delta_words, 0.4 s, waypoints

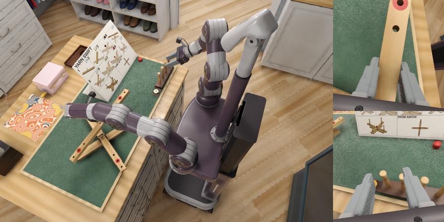R -23 998 927, -82 57 3, 4 1 100, 46. L -343 1048 615, 49 78 38, 78 -20 -59, 31. Base. Camera 1214, -3 86 51, 100 3 0

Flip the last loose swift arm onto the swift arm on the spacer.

R right 0 L right 3 down 53 near 49 tipaway 2 cw 16 tipleft 16 close 31 B500500500
